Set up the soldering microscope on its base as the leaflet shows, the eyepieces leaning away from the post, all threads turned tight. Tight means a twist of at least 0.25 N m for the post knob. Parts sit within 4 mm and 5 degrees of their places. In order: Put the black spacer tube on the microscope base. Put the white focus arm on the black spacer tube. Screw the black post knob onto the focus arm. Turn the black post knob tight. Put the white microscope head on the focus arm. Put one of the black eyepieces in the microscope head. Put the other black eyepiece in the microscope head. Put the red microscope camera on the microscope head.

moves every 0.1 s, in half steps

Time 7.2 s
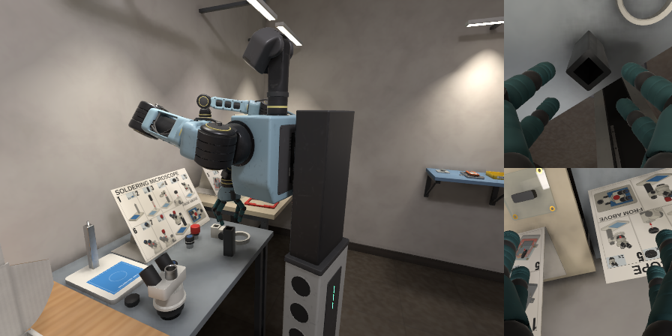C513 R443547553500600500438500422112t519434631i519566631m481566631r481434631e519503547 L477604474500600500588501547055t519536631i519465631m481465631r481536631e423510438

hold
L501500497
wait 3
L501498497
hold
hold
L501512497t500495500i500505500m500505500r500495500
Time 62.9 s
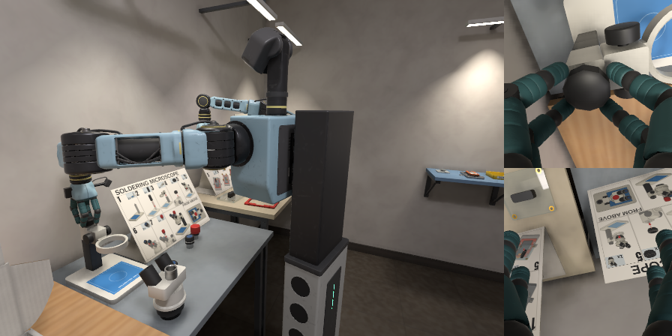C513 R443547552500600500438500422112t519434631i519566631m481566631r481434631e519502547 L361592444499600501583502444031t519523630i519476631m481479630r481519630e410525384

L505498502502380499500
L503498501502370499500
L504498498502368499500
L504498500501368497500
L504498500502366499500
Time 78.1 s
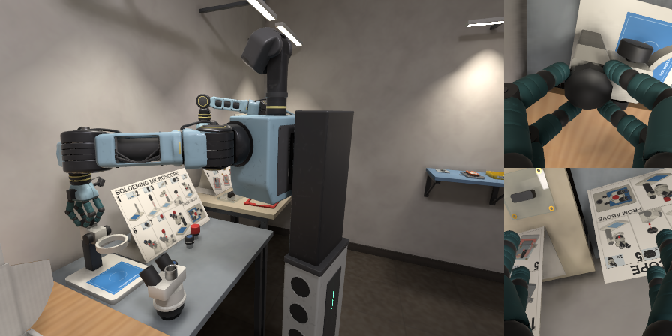C513 R442547552500600500438500422112t519434631i519566631m481566631r481434631e519502547 L361593443499600501598501478029t521521629i519476631m481486629r481517629e410524385

Lt499508501i500495500m500487501r500510501
L504496504t499509502i500495500m500483502r500509502
Lt498505502i500497501m500484502r500507502
Lt498501501i500499500m500493501
Lm500500501
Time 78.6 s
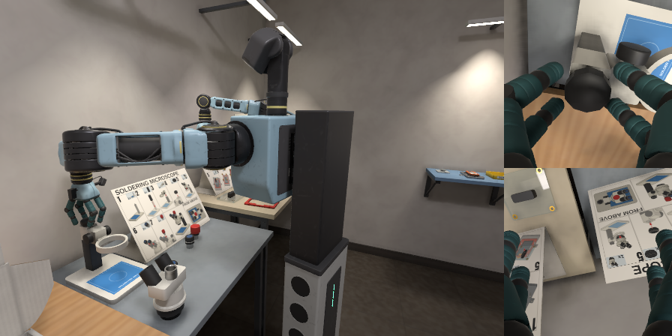C513 R443547552500600500437500422112t519434631i519566631m481566631r481434631e519502547 L361593444499600501597502477041t519529631i519472631m481469631r481527631e410524385

Lm500503500
Lr500501500
hold
hold
L505480497
L509462491
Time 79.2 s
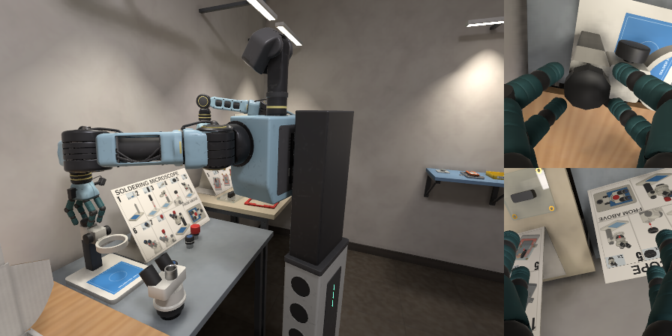C513 R443547552500600500438500422112t519434631i519566631m481566631r481434631e519502547 L361591444499600501597502477040t519528631i519472631m481472631r481528631e410524384

L524446468
L538446443
L555466419499500498500
L562488406
L566512400498500496500
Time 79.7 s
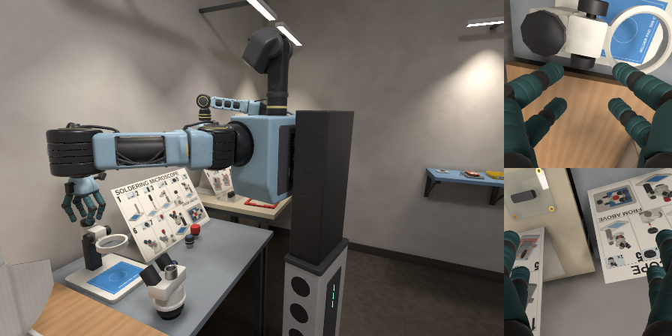C513 R443547552500600500438500422112t519434631i519566631m481566631r481434631e519502547 L370584430498600501597502477040t519528631i519472631m481472631r481528631e415522369

L567524401
L562530410
L554528421498500496500
L542522441
L530514458
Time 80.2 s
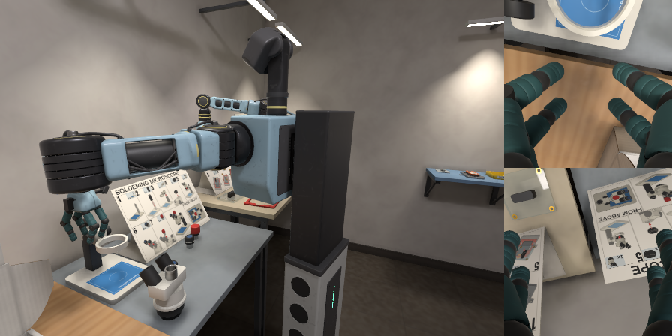C513 R443547552500600500437500422112t519434631i519566631m481566631r481434631e519502547 L382590412499600501597501477040t519528631i519472631m481472631r481528631e426524352

L518508478
hold
hold
hold
hold
B497492500
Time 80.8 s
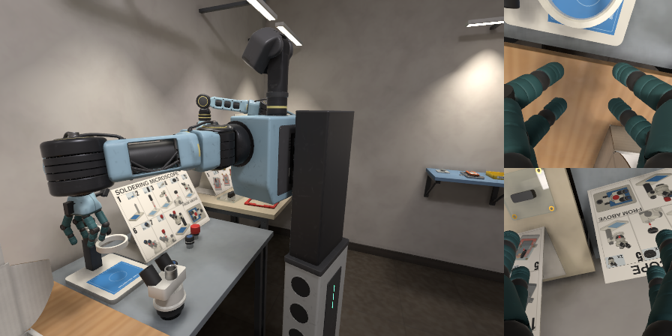C513 R443547552500600500438500422112t519434631i519566631m481566631r481434631e519502547 L383591410500600500597500477040t519528631i519472631m481472631r481528631e429524349

B492479500
B487465501
B483454501
B480446500
B478443500
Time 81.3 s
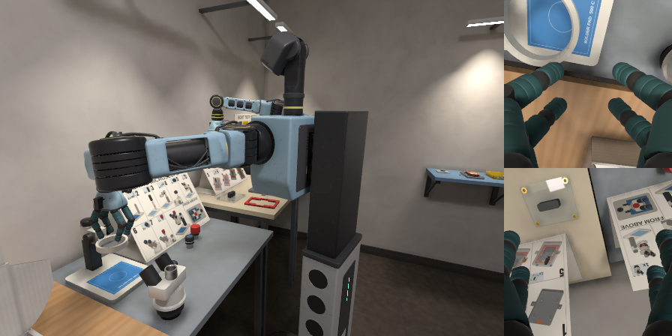C513 R460547563500600500438500422112t519434631i519566631m481566631r481434631e536502558 L400590421500600500597500477040t519528631i519472631m481472631r481528631e446524359

B479446501
B482453501
B486463500
B491477500
hold
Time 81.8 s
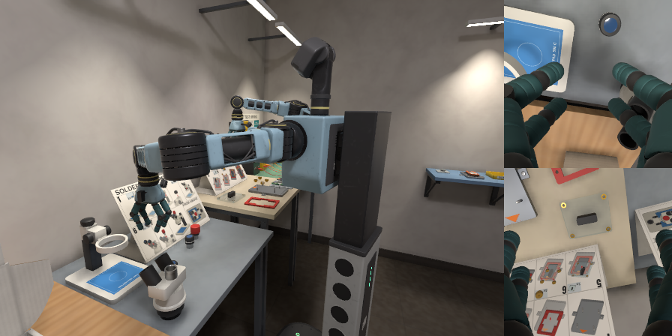C513 R480547575500600500438500422112t519434631i519566631m481566631r481434631e555503569 L421590433500600500597500477040t519528631i519472631m481472631r481528631e466524371

hold
hold
hold
hold
hold
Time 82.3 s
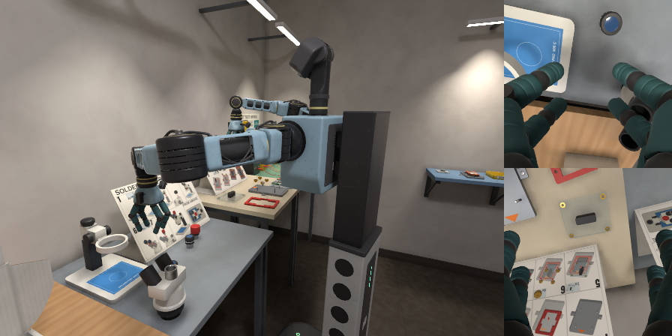C513 R479547574500600500438500422112t519434631i519566631m481566631r481434631e555502569 L420591432500600500597500477040t519528631i519472631m481472631r481528631e466524371

hold
hold
hold
hold
hold
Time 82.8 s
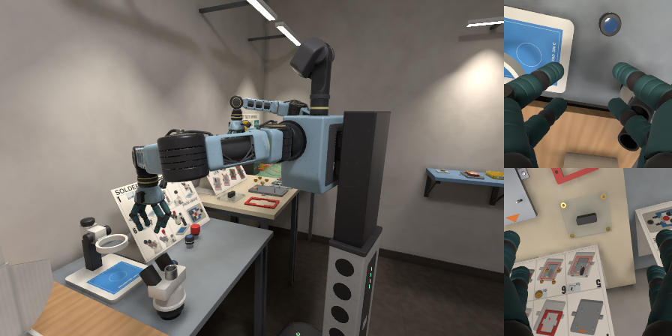C513 R479547574500600500438500422112t519434631i519566631m481566631r481434631e555502569 L420591432500600500597500477040t519528631i519472631m481472631r481528631e466524371

hold
L512498487500482500500t500508500i500492500m500492500r500509500
L521498471500462500500t500520500i500480500m500480500r500521500
L534498452500438500500t500530500i500469500m500469500r500531500
L542498441500424500500t500527500i500472500m500471500r500529500
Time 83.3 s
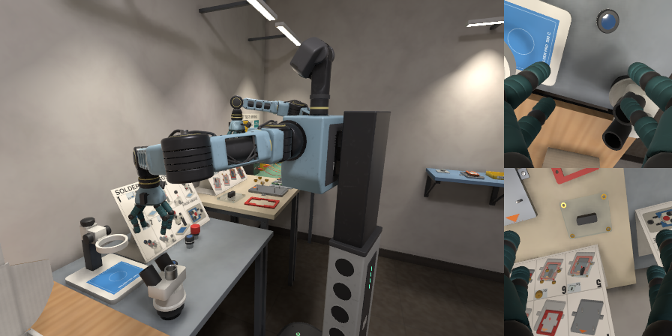C513 R479547574500600500438500422112t519434631i519566631m481566631r481434631e555502569 L423591428500600500600500496076t519547632i519455632m481455632r481545632e470524368

L547500434500414500500i500479499m500479499r500521499
L548500431500412500500t500509499
L546498432499412498500e570504461
L546498432499412498500i500498500
L547498434499410498500
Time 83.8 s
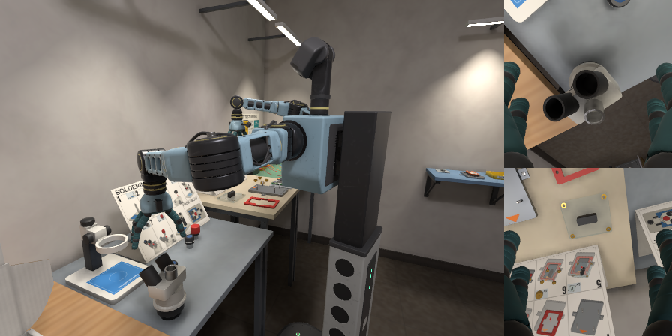C513 R479547574500600500438500422112t519434631i519566631m481566631r481434631e555503569 L433591413500600501582500558112t519566631i519434631m481434631r481566631e485524358

L547500434499410498500
L544502440499414498500e569500477
L537506448499420498500e558502482
Re498504501 L528516461500446500500e539504489
L518522473498472501500e526500494
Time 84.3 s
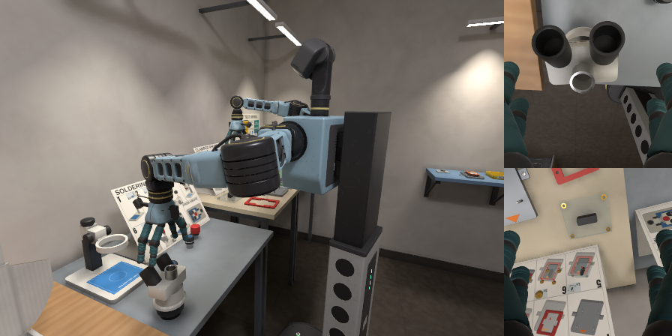C513 R480547574500600500438500422112t519434631i519566631m481566631r481434631e555503569 L441592401500600501533499594112t519566631i519434631m481434631r481566631e500524353

L511518486
hold
hold
hold
L504514500
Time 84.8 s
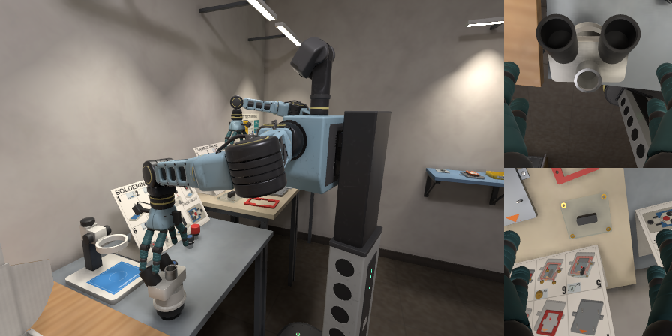C513 R479547574500600500438500422112t519434631i519566631m481566631r481434631e555503569 L442595399499600500530500595112t519566631i519434631m481434631r481566631e501524352

L503532501499500498500
L503556501
Re497502499 L502568499e474504506
L502572499e478504505
L504568500e475506508
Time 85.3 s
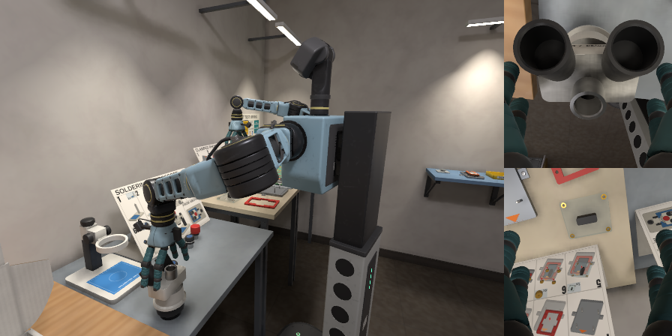C513 R479547574500600500438500422112t519434631i519566631m481566631r481434631e555503569 L442608399501600499530500595112t519566631i519434631m481434631r481566631e497524353

L504556500e475504508
L504540500e483506506
L503522501e490504503
Le495504503
hold
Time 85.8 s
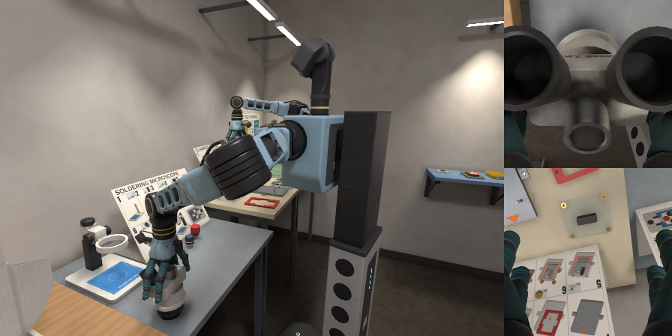C513 R479547574500600500438500422112t519434631i519566631m481566631r481434631e555503569 L442615399501600499530500595112t519566631i519434631m481434631r481566631e494525354

hold
hold
Lt500495500i500506500m500506500r500494500
hold
Lt500495500i500505500m500505500r500495500
Lt500495500i500500501m500501500r500495500
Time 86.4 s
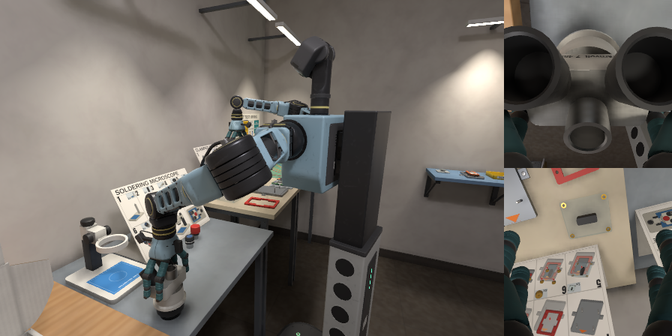C513 R479547574500600500438500422112t519434631i519566631m481566631r481434631e555503569 L442615399500600499530500595106t519560631i519438631m481439631r481561631e494525354

Lt500494501i500509502m500509502r500491502
Lt500482503i500531503m500530503r500471503
Lt500470503i500551499m500550499r500453500
Lt500466501i500554496m500554496r500447496
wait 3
L497482504502494499500
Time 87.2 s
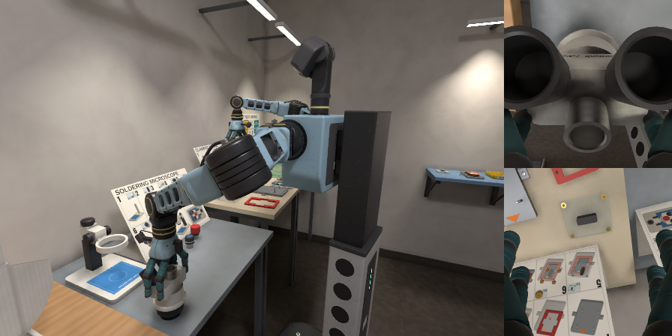C513 R479547574500600500438500422112t519434631i519566631m481566631r481434631e555503569 L442615399500600499530501595098t519556631i519442632m481443631r481557632e494525354

L490466507502486499500
L480452514501468502500
L474448520499448503500
L469442522499436503500
L463444525501430502500
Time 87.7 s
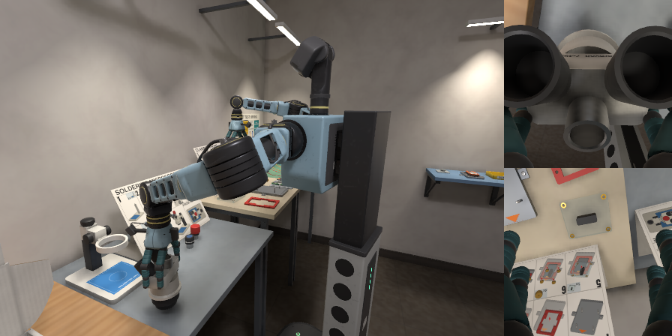C513 R479547574500600500438500422112t519434631i519566631m481566631r481434631e555503569 L438607402500600500503500600098t519556631i519443632m481443632r481557632e492525355

L462446526500430500500e470506511
L462452526500430500500e462510517
L462452526500430500500
L462450526501430502500
L462450526501430502500
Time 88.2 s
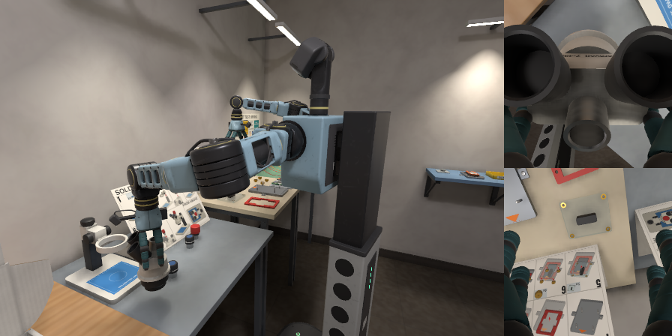C513 R479547574500600500438500422112t519434631i519566631m481566631r481434631e555503569 L428598407501600500451500587097t519556631i519443632m481443632r481557632e485526358

L462450526501432502500
L462452528500432500500
L462452526500432500500
L462452526500430500500
L463452525501430502500
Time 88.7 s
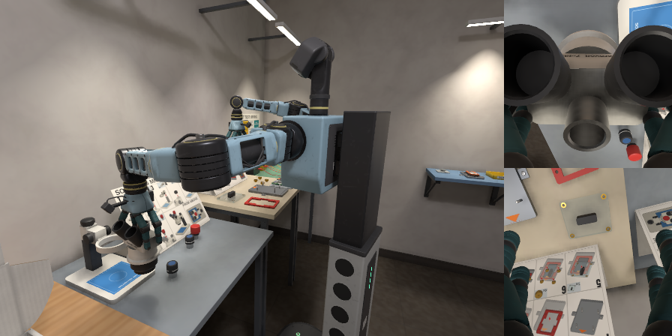C513 R479547574500600500438500422112t519434631i519566631m481566631r481434631e555503569 L419589413501600501414500551097t519556631i519443632m481443632r481557632e477525362

L466452526499430503500
L466454526501430502500
L468458525500430500500
L467460523500430500500
L469464522500432500500
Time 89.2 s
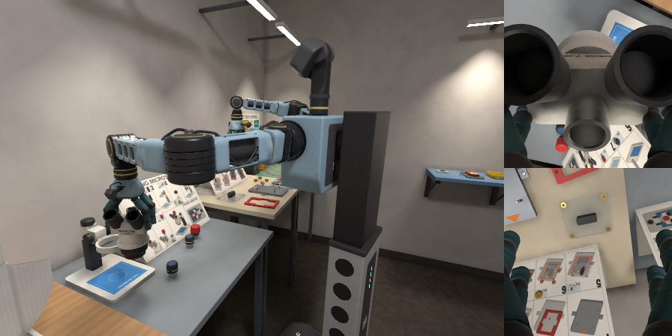C513 R479547574500600500438500422112t519434631i519566631m481566631r481434631e556503569 L411581418500600501400500499097t518556631i519443632m481443632r481557632e470524368

L467464523501432502500
L463464525501432502500
L456462529501430502500
L450464534500430500500
Re496502497 L446470539500430500500e454482559
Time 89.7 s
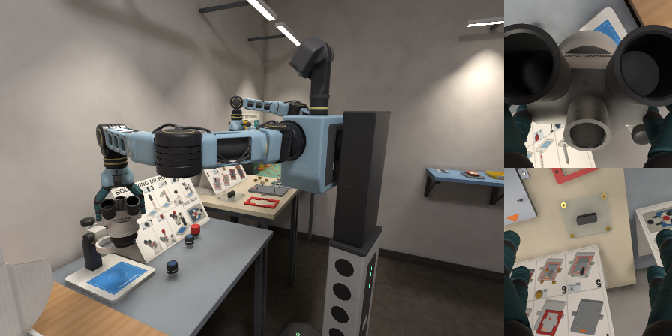C513 R479547574500600500438500422112t519434631i519566631m481566631r481434631e556503569 L402575423499600501411500454097t518556631i519443632m481443632r481557632e462522375

L447480538500430500500e456482560
L448486535501432502500e463486556
L456494529501434502500e467490555
L465500524501438502500e474494547
L475510517501458502500
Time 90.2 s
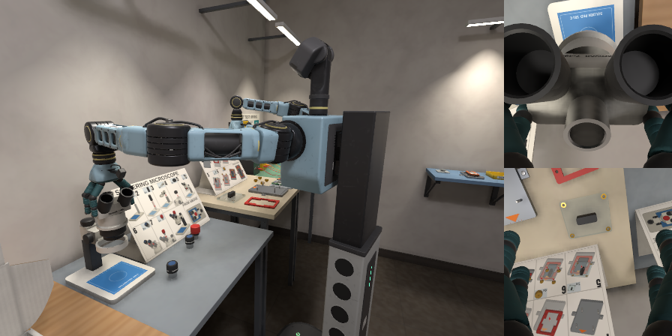C513 R479547574500600500438500422112t519434631i519566631m481566631r481434631e556503569 L390574431500600502451501413097t518556631i519443632m481443632r481557632e454519387

L484518513
L493514508
hold
hold
hold
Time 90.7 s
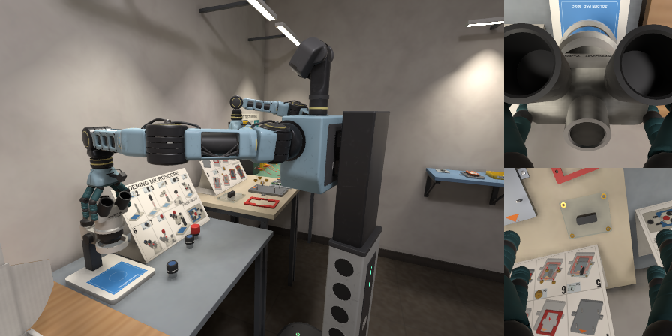C513 R479547574500600500438500422112t519434631i519566631m481566631r481434631e556503569 L387577432499600502459501409097t518556631i519443632m481443632r481557632e453520390

hold
hold
L507490501
hold
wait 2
L507500501497498499500
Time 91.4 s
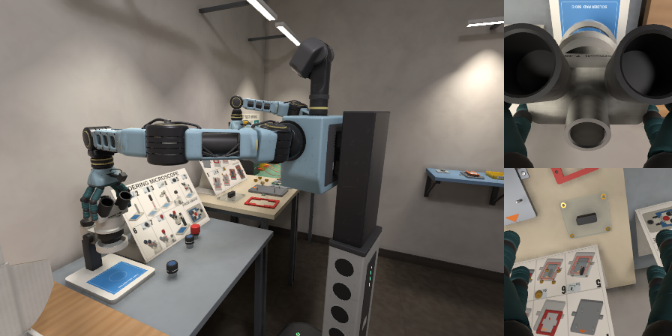C513 R479547574500600500438500422112t519434631i519566631m481566631r481434631e556503569 L387577432499600502458501409097t518556631i519443632m481443632r481557632e453520390

L507508501496498497500
L505514502
L505512502498500496500
L504510500
L504508500
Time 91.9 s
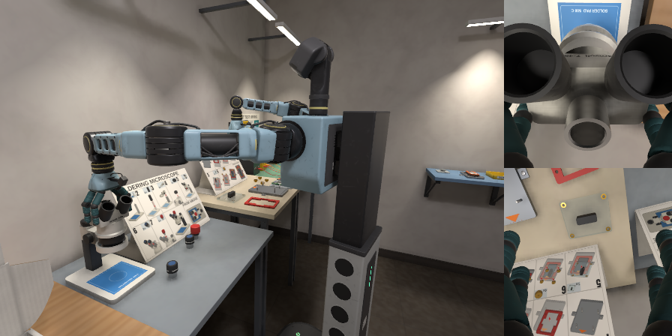C513 R479547574500600500438500422112t519434631i519566631m481566631r481434631e556503569 L387581433501600500459501409097t518556632i519443632m481443632r481557632e452521391

L504506500
L504504500
L504500500
hold
hold
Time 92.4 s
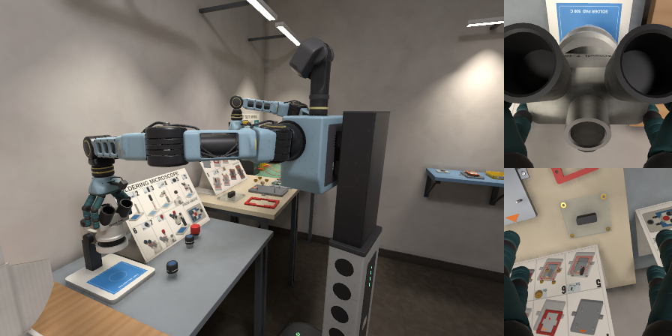C513 R479547574500600500438500422112t519434631i519566631m481566631r481434631e556503569 L387584433501600500459501409097t518556631i519443632m481443632r481557632e452522392

hold
L504504500
L504518500
L504524500
L504518500
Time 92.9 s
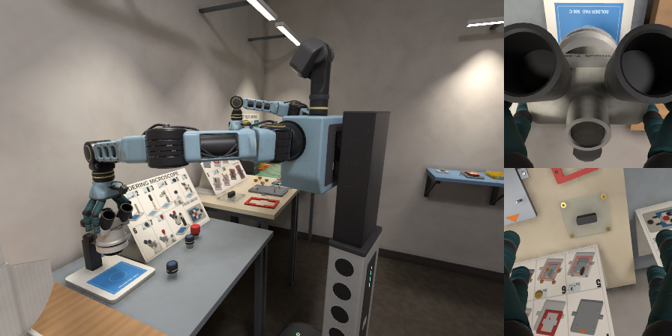C513 R479547574500600500438500422112t519434631i519566631m481566631r481434631e556503569 L387588433502600500459501409096t518556632i519443632m481443632r481556632e452523392

L504506500
hold
hold
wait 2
L504500500t500483502i500526502m500527502r500474502
Lt500501500i500501500m500501500r500501500
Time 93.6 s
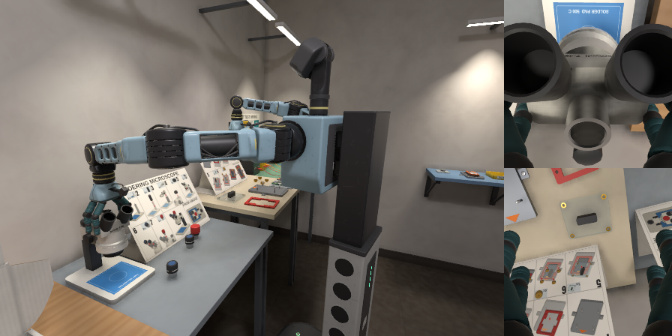C513 R479547574500600500438500422112t519434631i519566631m481566631r481434631e556503569 L387589433501600500459500409097t518556631i519443632m481443632r481557632e452523392

L504500500t500502500i500498500m500498500r500502500
Lt500504500i500496500m500496500r500503500
Lt500507500i500494500m500493500r500506500
Lt500508500i500493500m500493500r500506500
Lt500505500i500495500r500505500
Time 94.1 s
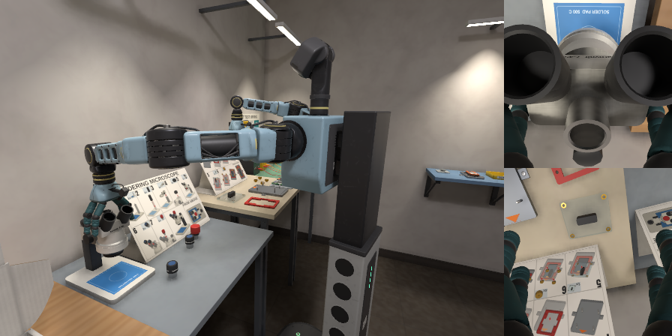C513 R479547574500600500438500422112t519434631i519566631m481566631r481434631e555503569 L387589433501600500459500409112t518565631i519436631m481435631r481565631e451523392

Lt500501500i500498500m500499500r500502500
hold
Lr500499500
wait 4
L503498501
hold
hold
L502476499
L503450501
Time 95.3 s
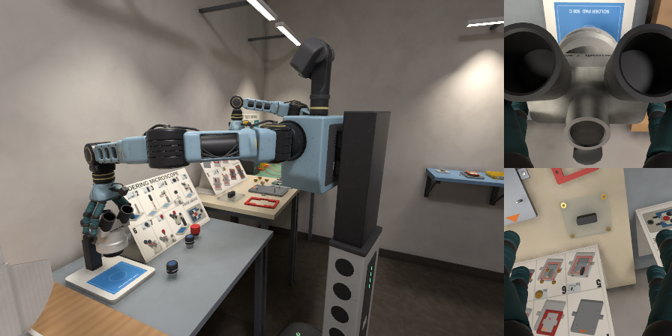C513 R479547574500600500438500422112t519434631i519566631m481566631r481434631e555503569 L387589433501600500459501409112t518566631i519434631m481434631r481566631e451523392

L505416506
L508402512498504501500
L508422512
L505458506500502500500
L504486503
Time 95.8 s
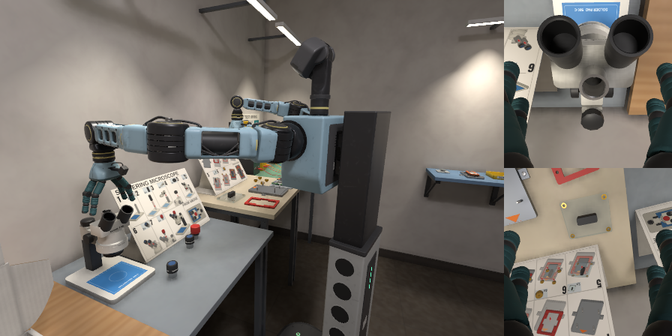C513 R480547574500600500438500422112t519434631i519566631m481566631r481434631e555503569 L388573434501600500458500409112t518566631i519434631m481434631r481566631e452519392

hold
hold
L521494537500530500500t500494500i500506500m500506500r500494500
L539490574500562500500t500488500i500512500m500512500r500488500
L553492605501584502500t500488500m500511500r500488500e488488533
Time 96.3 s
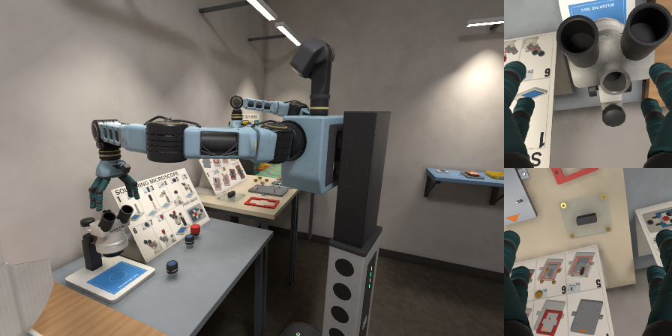C513 R479547574500600500438500422112t519434631i519566631m481566631r481434631e555503569 L391572442501600500439500421100t518557631i519442632m481442632r481558631e451519393

L559498613501590502500t500489500i500510500m500511500r500489500
L562510610501590502500t500489500i500510500m500511500r500489500
L565522604500586500500t500489500i500510500m500511500r500489500
L570542595500566500500t500489500i500510500m500511500r500489500
L576560585500542500500t500490500i500510500m500511500r500489500
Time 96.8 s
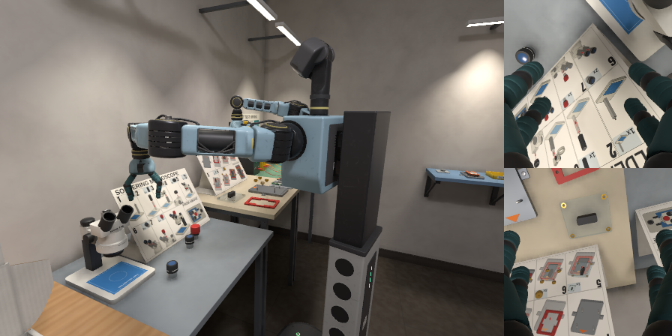C513 R479547574500600500438500422112t519434631i519566631m481566631r481434631e555503569 L404577465500600499405499470069t518540631i519456632m481458632r481542631e449518401

L580576574502520499500t500496500i500510500m500509500r500496500
L581588562t500496500i500503500m500504500r500496500
L581596554i500504500m500503500r500496500
L580602547i500503499m500503499
L580604543t500492499i500513498m500513498r500488498
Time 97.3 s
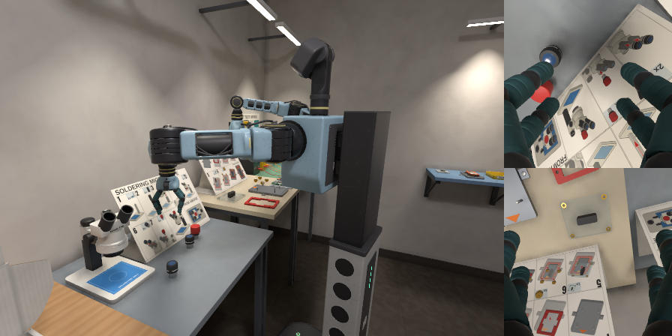C513 R480547574500600500438500422112t519434631i519566631m481566631r481434631e555503569 L421597478500600499403500476055t518535631i519464631m481465631r481535631e447524407

L579604541t500500499i500502500m500501500r500499500e496532540
L573600539t500502500i500499500
L564592533
L545574522m500497500
L526556512
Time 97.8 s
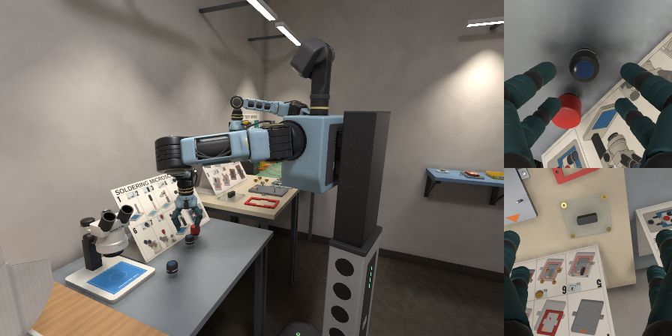C513 R480547574500600500438500422112t519434631i519566631m481566631r481434631e555503569 L434617485500600499403500476054t518535631i519465631m481466631r481534631e446531416

L511532504
hold
hold
hold
L502498499
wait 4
L501512497t500495500i500505500m500505500r500495500
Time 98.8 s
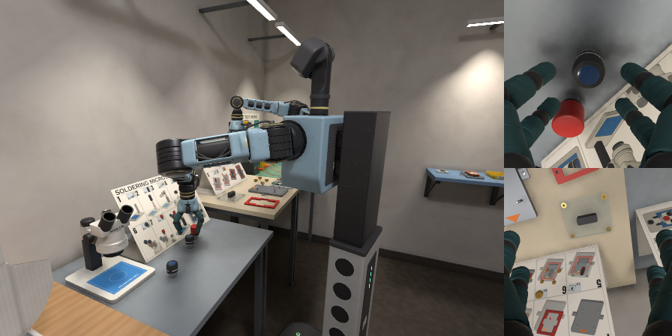C513 R480547574500600500438500422112t519434631i519566631m481566631r481434631e556503569 L435620486500600500403500475054t518535631i519465631m481465631r481535631e447533417

L501528497
L501546497t500495500i500505500m500505500r500495500
L501552497501502502500t500495500i500505500m500505500r500494500
L502548499t500495500i500505500m500505500r500494500
L502536499t500495500i500505500m500505500r500494500
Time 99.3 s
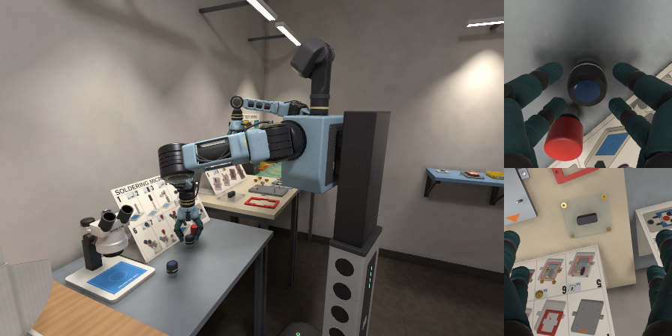C513 R479547574500600500438500422112t519434631i519566631m481566631r481434631e556503569 L435629486500600500403500476040t518528631i519472631m481472631r481527632e447537419

Lt500494500i500505500m500505500r500494500
Lt500494500i500505500m500505500r500494500
L502500499t500494500i500505500m500505500r500494500
Lt500494500i500505500m500505500r500494500
Lt500494500i500505500m500505500r500494500
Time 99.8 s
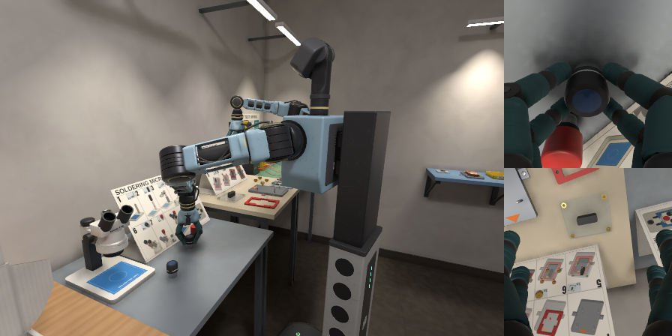C513 R480547574500600500438500422112t519434631i519566631m481566631r481434631e556503569 L435632486500600500403500476024t518519631i519479631m481479631r481519632e448539420

Lt500494500i500505500m500505500r500494500
Lt500494500i500505500m500505500r500494500
Lt500497499i500504499m500504499r500495498
Lt500493497i500512496m500512496r500488495
Lt500488494i500519491m500520491r500481490
